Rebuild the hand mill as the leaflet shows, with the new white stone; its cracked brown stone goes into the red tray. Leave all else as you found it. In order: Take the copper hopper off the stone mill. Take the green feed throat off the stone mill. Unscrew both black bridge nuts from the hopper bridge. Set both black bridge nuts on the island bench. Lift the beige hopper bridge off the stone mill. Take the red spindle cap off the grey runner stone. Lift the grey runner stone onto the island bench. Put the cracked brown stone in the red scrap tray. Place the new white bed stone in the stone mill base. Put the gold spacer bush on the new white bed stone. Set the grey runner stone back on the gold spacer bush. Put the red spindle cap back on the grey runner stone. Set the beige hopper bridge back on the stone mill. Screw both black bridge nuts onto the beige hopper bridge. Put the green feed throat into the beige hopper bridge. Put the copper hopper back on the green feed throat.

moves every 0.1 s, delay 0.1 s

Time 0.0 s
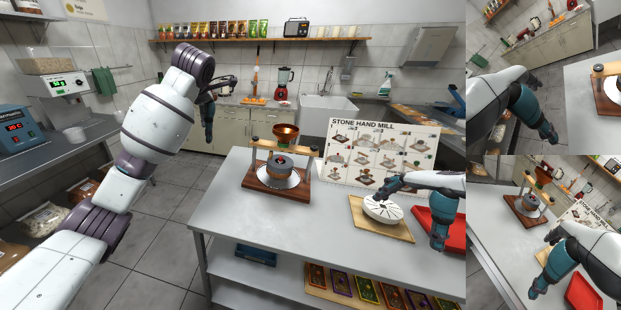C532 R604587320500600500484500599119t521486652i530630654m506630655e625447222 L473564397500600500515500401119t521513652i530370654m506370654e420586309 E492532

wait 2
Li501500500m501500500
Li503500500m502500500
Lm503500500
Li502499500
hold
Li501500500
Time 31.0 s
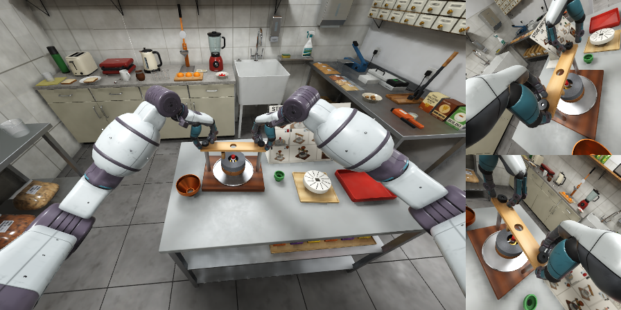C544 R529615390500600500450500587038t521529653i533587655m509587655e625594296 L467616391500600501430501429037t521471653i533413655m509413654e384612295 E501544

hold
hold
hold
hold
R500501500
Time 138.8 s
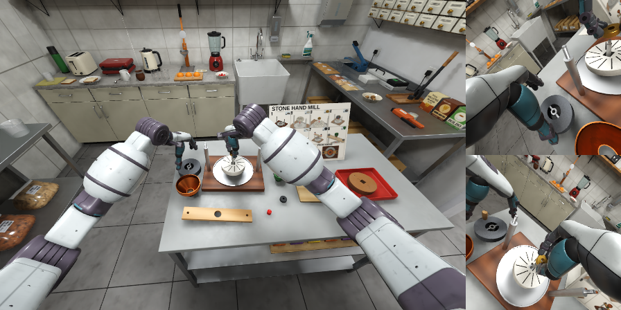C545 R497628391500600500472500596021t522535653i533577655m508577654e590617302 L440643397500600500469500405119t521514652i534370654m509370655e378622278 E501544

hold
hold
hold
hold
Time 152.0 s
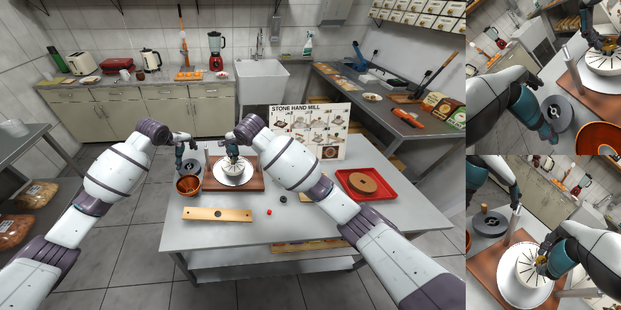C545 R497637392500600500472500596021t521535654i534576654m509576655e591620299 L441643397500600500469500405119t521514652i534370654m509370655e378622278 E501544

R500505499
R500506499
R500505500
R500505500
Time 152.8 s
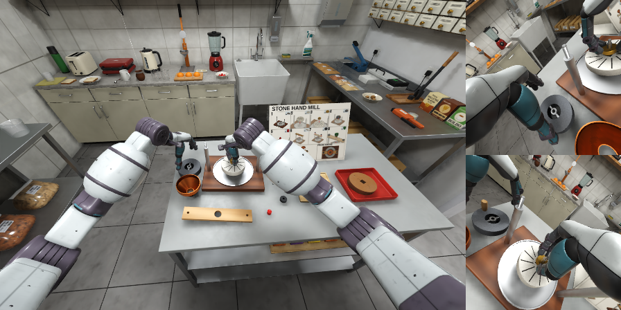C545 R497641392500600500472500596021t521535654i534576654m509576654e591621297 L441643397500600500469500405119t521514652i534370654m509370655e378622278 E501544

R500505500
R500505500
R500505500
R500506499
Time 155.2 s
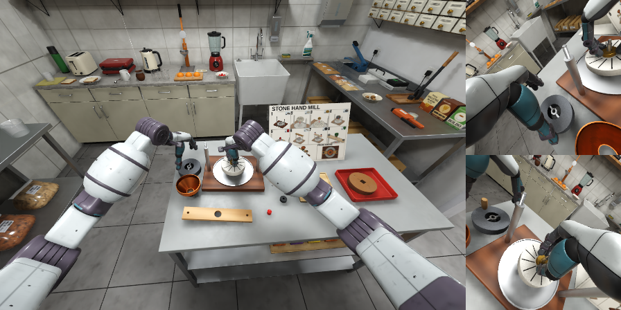C545 R497643392500600500472500596021t521535653i534576654m509576654e590622297 L441643397500600500469500405119t521514652i534370654m509370655e378622278 E501544

hold
hold
hold
hold
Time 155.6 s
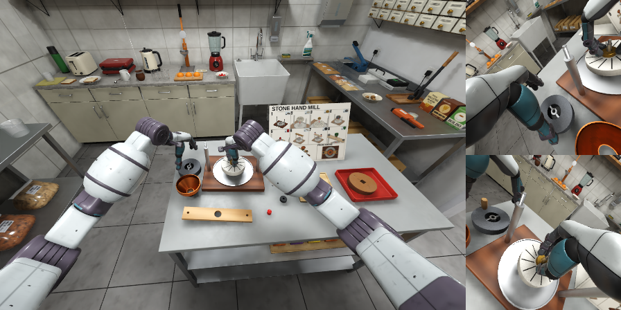C545 R497643392500600500472500596021t522535654i534576654m509576654e590622297 L441643397500600500469500405119t521514652i534370654m509370655e378622278 E501544

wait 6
Rt501513497i498494498m500494498 L500509500
R500502499t500505499i499498499m500498499 L500518501
R500501500t500499500i501500500m500501500 L500523500
Ri501500500 L500523500
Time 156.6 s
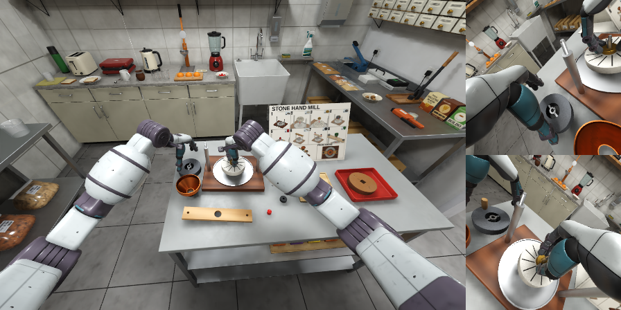C545 R497643392500600500472500596022t522535654i533577654m509577654e590622297 L441647397500600500469500405119t521514652i534370654m509370655e379623277 E501544

L500524500
Rt500498500i499501500m500501500 L500522501t500494502i500504501m500501500
Rt500496500i499503500m500503500 L500520500t500490501i500508501m500505500
Rt500493500i499507500m500507500 L500517500t500492501i500510501m500508500
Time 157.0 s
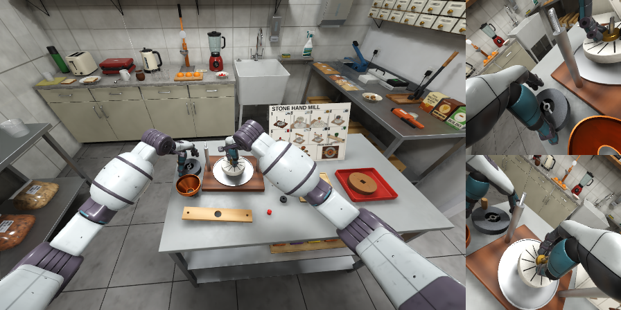C545 R497643392500600500472500596024t522534654i534578655m509579654e590622297 L440657397500600500469500405119t521513652i534371654m509370655e380626274 E501544

Rt500492500i499510500m500509500 L500510500t500495500i500505500m500510500
Rt500494499i500506500m500506500 Lt500492502i500504501m500502500
Rm500502500 Lt501472503i499512503m500509501
R500500500t500499499 Lt502454501i499522503m499518500
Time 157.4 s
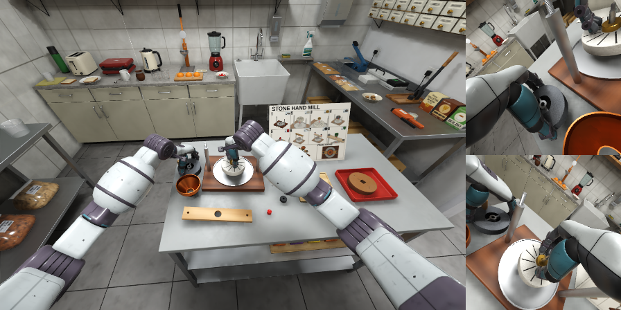C545 R497643392500600500472500596040t521527653i533587655m509587654e590622297 L441661397500600500469500405109t521507653i534377654m509378654e381627273 E501544

Rt500502500 Lt502448498i498526502m499522499
Rt500503500 Li498527502m499523499
Lt503449497
hold
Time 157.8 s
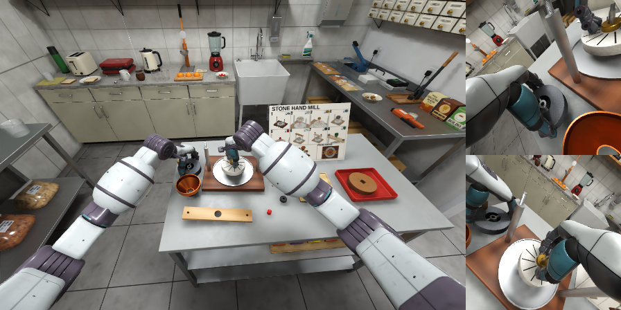C544 R497643392500600500472500596039t522527653i533587655m509587654e590622297 L441661397500600500469500405106t521504654i533377655m509378655e381627273 E501544

R500494501 L500495501
R500482501 L500484501
R500466500 L500468501
R500453498 L500453501
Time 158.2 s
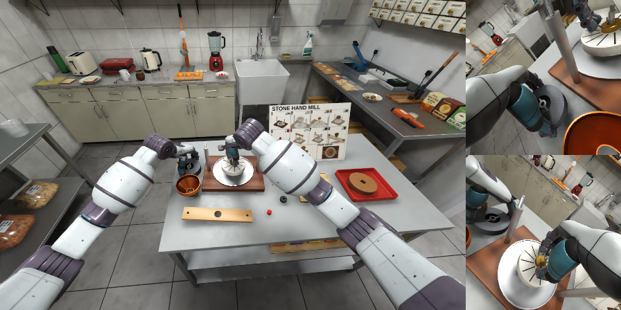C545 R497639391500600500472500596038t522528653i533587655m509587654e590621297 L441660396500600500469499405106t521504654i533377654m509378655e381627273 E501544

R506460489t500502500i500497500m500497500 L501446499
R517478476t500504500i500496500m500496500 L501444499
R525500466i500496500 L500445499
R528517461t500499500i501500500m500499500e534510469 L501445499
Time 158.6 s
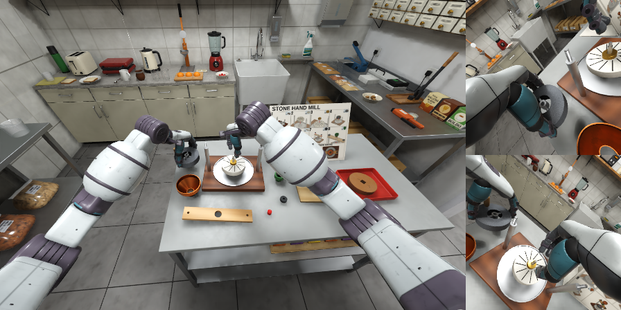C545 R501624387500600501472499596034t522530653i533585655m509585654e594617300 L441639397500600500469500405106t521503654i533377654m509378655e379621279 E501544

R529526460t500506499i500496499m500496499e536511463 L502445500
R528529460t500500501i500499500m500499500e535510459 L503445500
R528529460t500501500m500499500 L512451498
R528529460t501509498i499496499m500496499 L526460496t501450497m500523499
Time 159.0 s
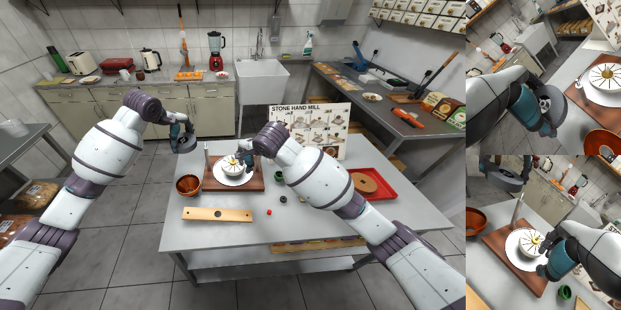C545 R512633370500600501472499596027t522534653i534581654m509581654e608622284 L441616397500600500469500405106t521503654i533377654m509378655e378613288 E501544

R528530459t500501500i500501500m500501500 L540474495
R529529460t499498501 L549483495
R528527462m500503501 L552489494
R526526463 L552492493
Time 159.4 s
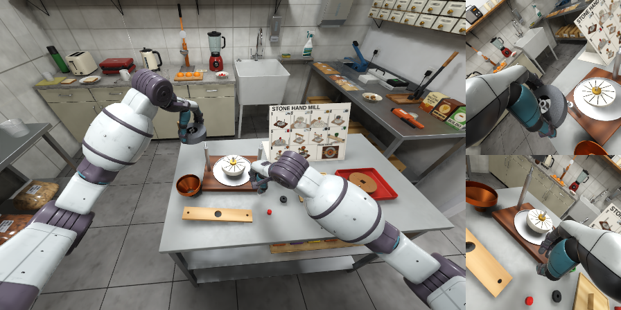C545 R525645353500600501472499596026t522535653i533582654m509582654e624623264 L456604395500600500469500405106t520503653i533377654m509378655e386610298 E501544

R521521468 L552491493
R515515477 L552490493
R509509488 L551494494
R504505495 L550501494
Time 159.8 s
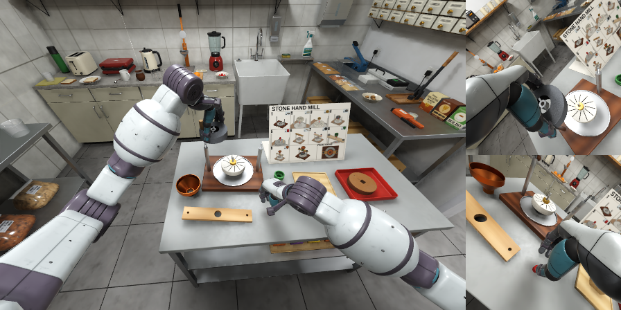C545 R534654340500600501472499596029t521533653i534583654m509583655e634620248 L479601393500600500470500405106t520503653i533377654m509378655e400611306 E501544

L540514495
L524532497
L509544498
L501545499
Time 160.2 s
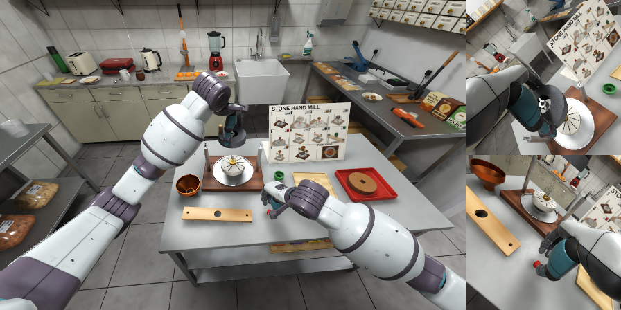C545 R535656339500600500472500596029t521533653i534583654m509583655e635620247 L496608391499600500469499405106t520503653i534377654m509378655e411614308 E501544

L499536499
L499526499
L500514499
hold
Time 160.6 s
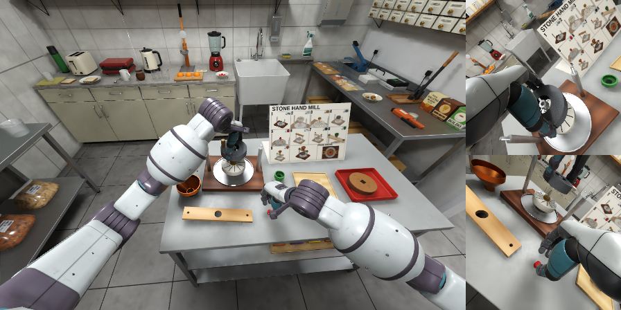C545 R535655339500600500472500596029t521533653i534583654m509583655e636620247 L497624391500600500469499405106t520503653i534377654m509378655e410622301 E501544

Lt503450497
hold
hold
L500498500
hold
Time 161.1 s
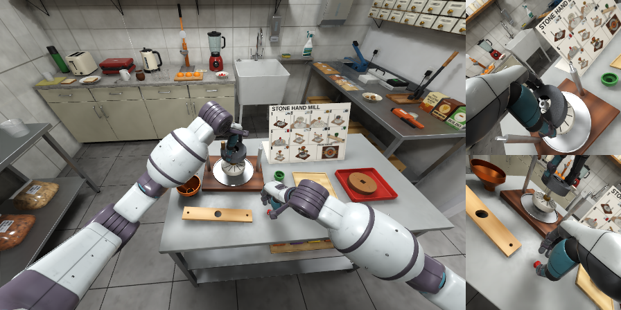C545 R535656339500600500472500596029t521533653i534583654m509583655e635620247 L497627391500600500469500405106t520503653i534377654m509378655e410622300 E501544

hold
hold
L500507499e496501498
L500516499
L499519499
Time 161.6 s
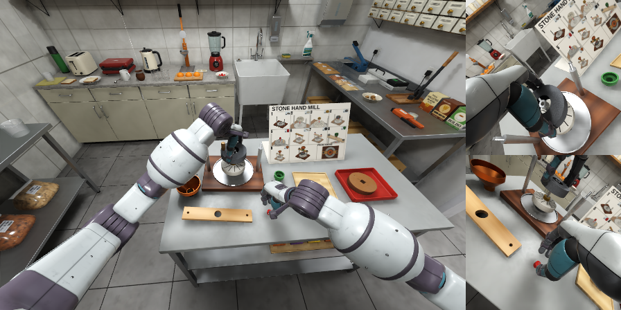C545 R535656339500600500472500596029t521533653i534583654m509583655e635620247 L497629391499600500469500405106t520503653i534377654m509378655e409622300 E501544

L500513500
L499507502
L498502502
L499499498
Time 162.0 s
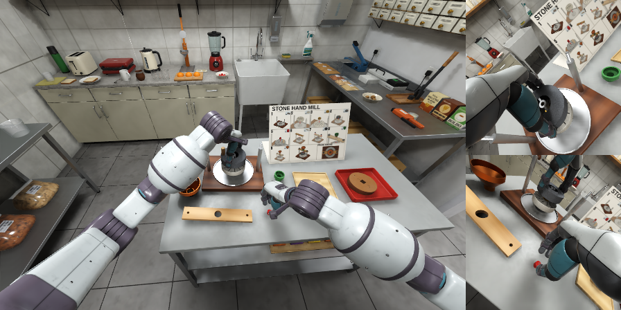C545 R535655339500600500472500596029t521533653i534583654m509583655e635620247 L497635391500600500469500405106t521504653i534378655m509378655e409625297 E501544

L501499494
L503499498
L503498504
L499497502t504450498i499527502
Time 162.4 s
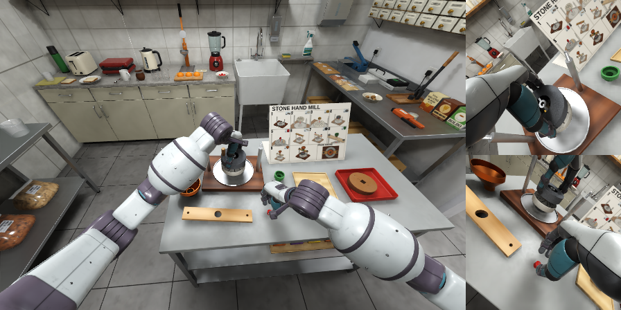C545 R535656339500600500472500596029t521533653i534583654m509583655e636620246 L497636390500600500469500405106t520504653i533378655m509378655e409625296 E501544

L496497499
L500498498
L506499498
L504499499
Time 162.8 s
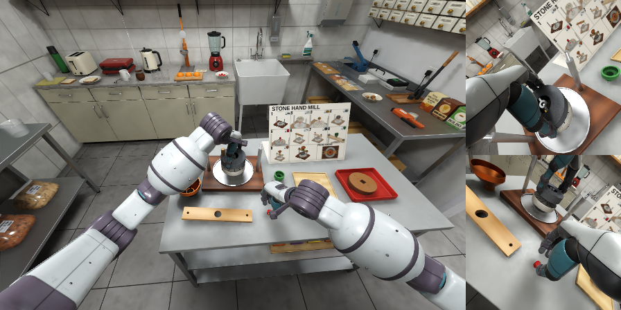C545 R535656339500600500472500596029t521533653i534583654m509583655e635620246 L497636390500600500469500405106t521504653i534378655m509378655e408625296 E501544

L500498500
L499499500
L500498500
hold
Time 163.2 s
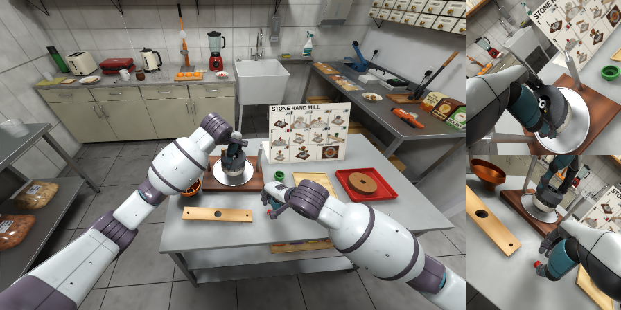C545 R535656339500600500472500596029t521533653i534583654m509583655e635620247 L497636391500600500469500405106t520504653i534378655m509379655e408625296 E501544

L500497500
R500501500t500503500i500499500m500498500e501498502 L500498500t505452498i498525502m499520499
R501509500t500506500i500496500m500495500e501499499 L500504500t504459500i498521502m499517499
R501517500t500506500m500495500 L500510500t504467502i499517503m499513500
R500519500t500505500i500496500m500495500 L501510500t502475502i500513502m500509500
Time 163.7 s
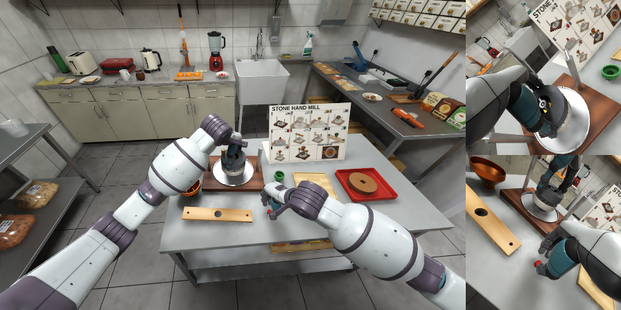C545 R535658339500600500472500596022t521537653i534580654m509579655e636619247 L497638391500600500469500405106t522504653i533378654m509379655e408626296 E501544

R500516500t500505500i500496500m500495500 L501507500t501483502i500509502m500506500
R500509500t500505500i500496500m500495500 L500503499t500494501i500503500m500502500
Rt500505500i500495500m500495500 L500503499t500499500i500499500m500499500
Rt500501500i500495500m500499500 Lt500500501
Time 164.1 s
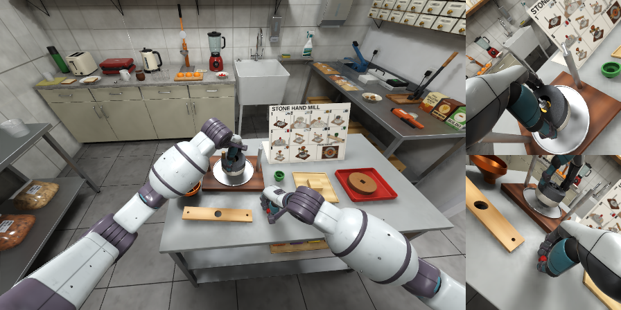C544 R535663339500600500472500596012t521542654i534576654m509574655e635621245 L497641391500600500469500405109t522506653i533376654m509377655e408627295 E501544

Ri500495500 L501503500t500500501
Rt500503499i500499500m500498499 Lt500500501i500500501m500499500
Rt500508498i499499499m500496498 Lt500501500i500498500m500497500
Rt501512497i499497499m500494498 Lt500504499i500497500m500494500
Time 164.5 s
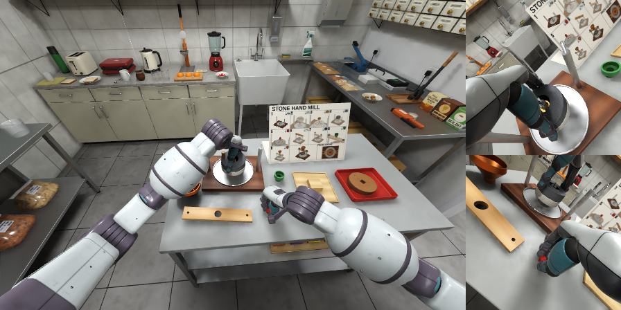C545 R535663339500600500472500596010t521543654i534572655m509573655e635621245 L497642391500600500469500405114t522509653i533373654m509376655e409627295 E501544

Rt501514496i499495498m499493497 Lt500504499i500497499
Lm500498500
hold
Li500501501
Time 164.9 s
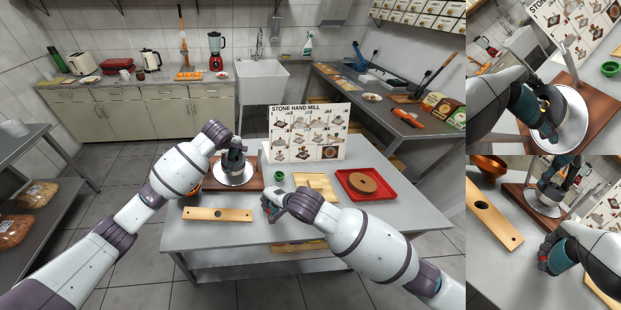C544 R535663339500600500472500596008t521544653i534572654m508572654e635621245 L497642391500600500469500405119t521513652i534370653m509371655e408627294 E501544

Rm500494498
L500497501t500499500
L500487501
L500475500
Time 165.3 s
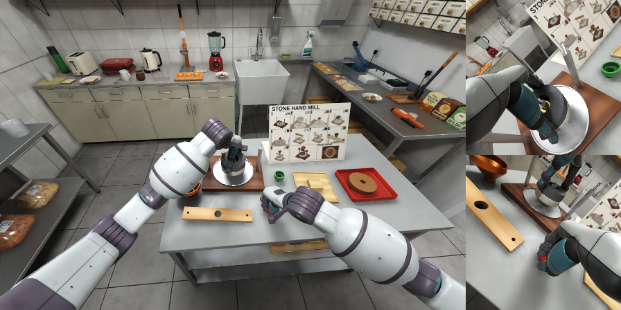C544 R535663339500600500472500596008t521544653i534572654m509572655e635621245 L497641391500600500469500405119t522512652i533372654m509371655e409627295 E501544

L500463500
L500458499
L498458490500499501500e499486514
L496464478500498501500t500494501i501500500m500501500e495490507
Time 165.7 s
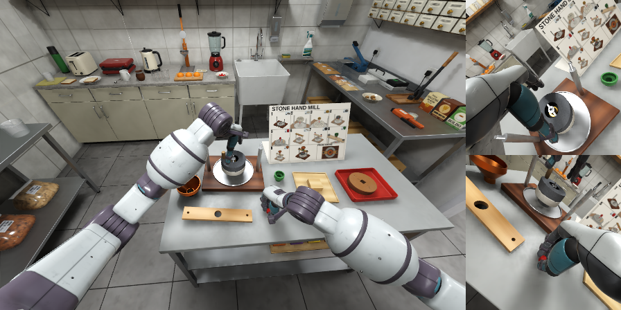C545 R535663339500600500472500596008t521544653i534572654m509572655e635621245 L497625390500600500470500405119t522512652i533374655m509371655e409623300 E501544

L493481464500496501500t500491501i500503500m500504500e491502494
L491498452499494502500t500489501i500507500m500508500e488511483
L490507446499494502500t500489500i500508499m500510500e486516477
L490507446500494502500t500489500m500511500e486515476
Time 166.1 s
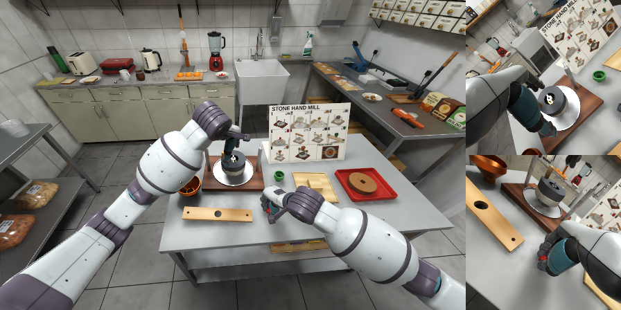C545 R535663339500600500472500596008t521545653i534572654m509572655e635621245 L494619373498600501476500403102t522501653i533381656m509377655e405623298 E501544

L489512447499494502500t500494500i500505499m500511500
L488517449499493503500t500495500i500507500m500511500
L486526453499492503500t500496500i500509500m500505500
R500500500 L485533458499491503500i500504500m500505500
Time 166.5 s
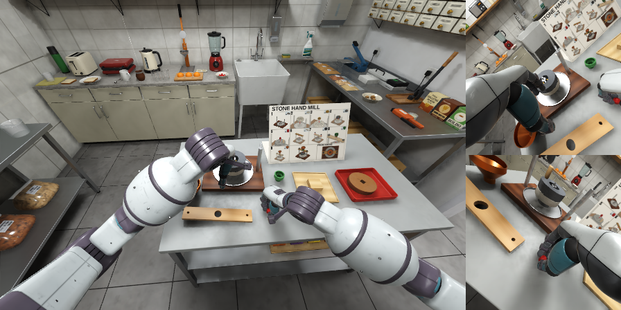C545 R535663339500600500472500596008t521545653i534572654m509572655e635621245 L488624350496600502486501401082t522492653i533389655m509391655e399630286 E501544

R500491500 L486540464499491503500i500504500
R498478502 L487545470499492503500t500497500i500501500e483512463
R493465507 L491548479499495502500t499500500e483508466
R486458511 L494546488500497501500t500499500m500501500
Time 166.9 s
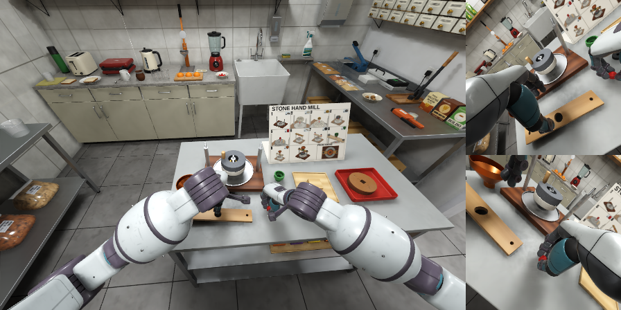C544 R534657340500600501472499596008t521545653i534572654m509572655e635620246 L482641336492600500498500400074t522489653i533394655m509394655e392637269 E501544

R479457516 L497537495t500501500i500501500m501500500
R474459519 L499526499
R473461523 L500513501
R472464526
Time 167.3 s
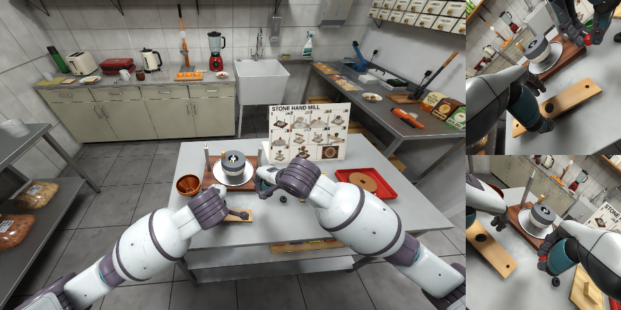C545 R525639347500600500472499596008t521545653i534572654m509572655e627622261 L481655334491600500500500400074t522489653i533394655m509395655e388639259 E501544

R472467530e467496549
R473471533
R475475538
R476479541
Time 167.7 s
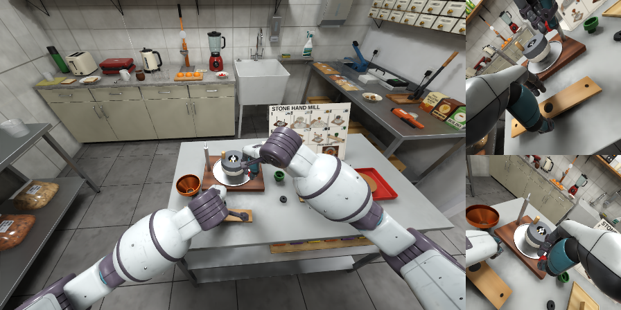C545 R513625360500600500472500596008t521545653i534572654m509572655e613621281 L481656334491600500500500400075t522490653i533395655m509395655e388639259 E501544

R477483543
R478486545
R478489545
R479494543
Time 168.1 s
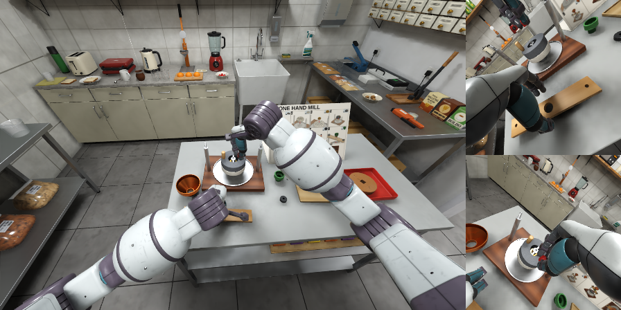C545 R503618379500600499472501596008t521545653i534572654m509572655e599617298 L481656334491600500500500400075t521490653i533395655m509395655e388639259 E501544

R484512532
R491529520
R497532508e500509493 L500500499
R500522502
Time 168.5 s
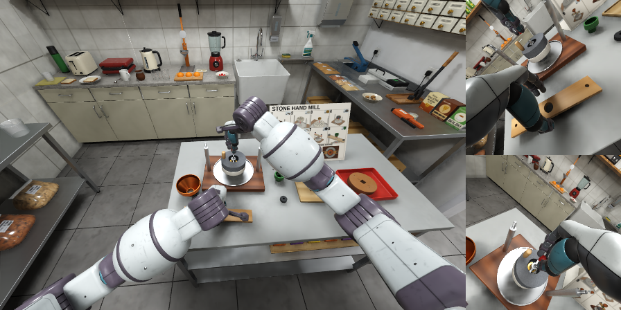C545 R497624391500600499472501596008t521545653i534572654m509573655e589615304 L482656333491600500500500400075t521490653i533395655m509395655e389639258 E501544

R501511500
R501505499
hold
hold
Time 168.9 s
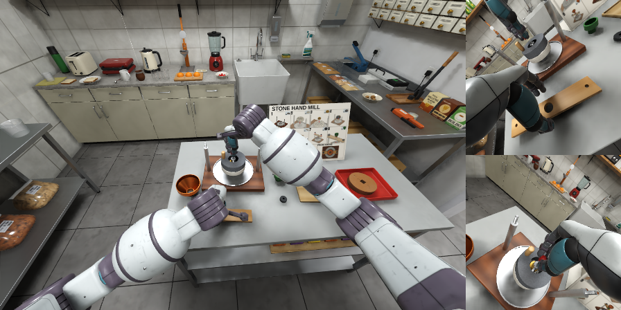C545 R497628391500600500472500596008t521545653i534572654m509572655e590617302 L481655334492600500500500400075t521490653i533395655m509395655e388639259 E501544

hold
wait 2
L500501500
hold
hold
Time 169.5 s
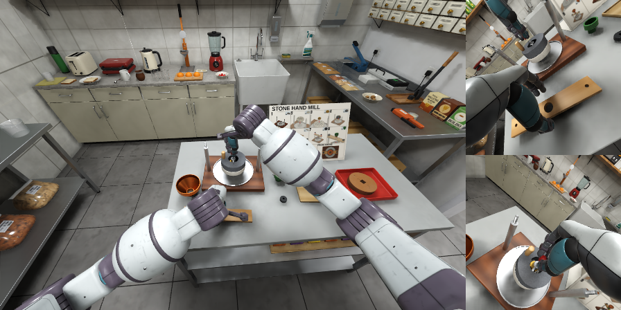C545 R497628391500600500472500596008t521545653i534572654m509572655e590617302 L481656334492600500500500400075t521490653i533395655m509395655e388639258 E501544

hold
R500501500
R501503498
R501504497
R501504498
R501504499
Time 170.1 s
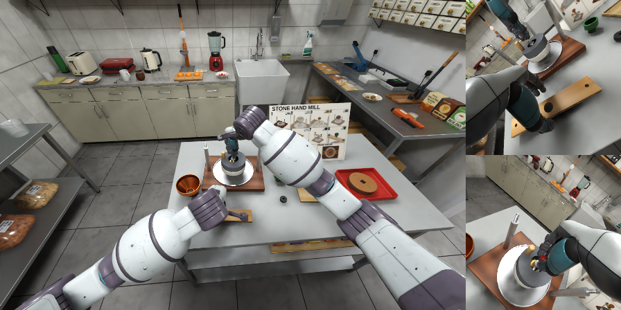C545 R497629391500600500472500596008t521545653i534572654m509572655e591618301 L481656333492600500500500400075t522490653i533395655m509395655e388639258 E501544

R501505499
R500506500
R500505500
R500505500
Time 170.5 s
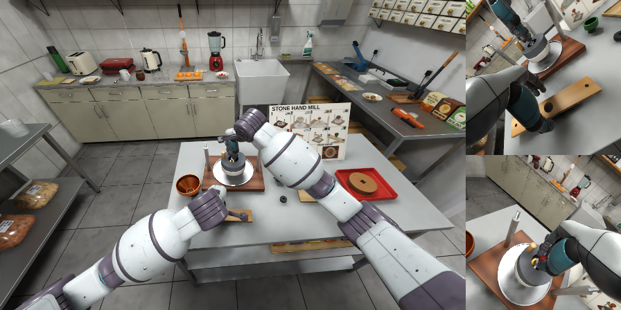C545 R498632390500600500472500596008t521545653i534572654m509572655e591619300 L481656334492600500500500400075t521490653i533395655m509395655e388639258 E501544

R500505500
R500506500
R500505500
R500505500
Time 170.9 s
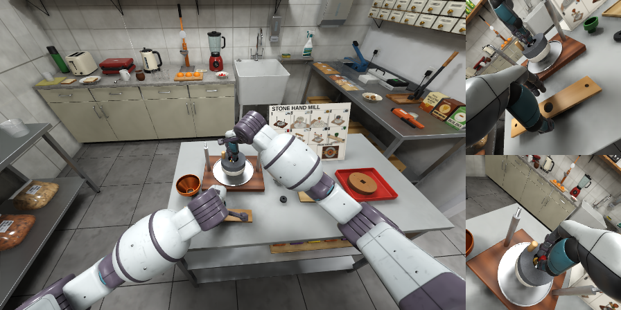C545 R498634390500600500472500596007t521545653i534572654m509573655e591619299 L481656334492600500500500400075t522490653i533395655m509395655e388639258 E501544

R500505499
R500500500t500512496i499495498
hold
hold
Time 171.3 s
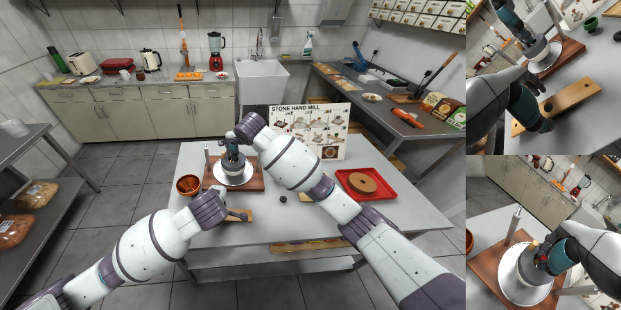C544 R498634391500600500472500596007t521545653i534573654m509572655e591620299 L481656334492600500500500400075t521490653i533395655m509395655e388639259 E501544

hold
hold
hold
Rt500513496i499494498m500493497
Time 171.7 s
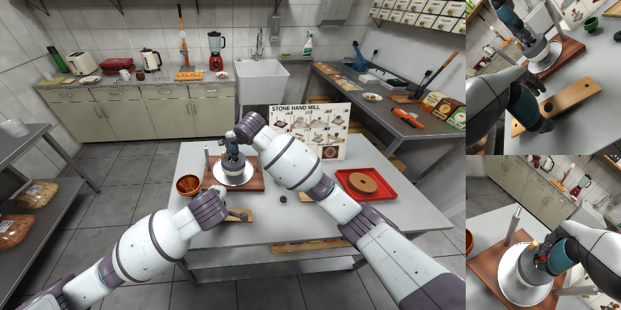C545 R498634391500600500472500596007t521545653i534572654m509572655e591620299 L481656334492600500500500400075t521490653i533395655m509395655e388639258 E501544

R500502500t500517495i498491498m500490496
R500504499t501518494i498491497
R500506499
R500508500
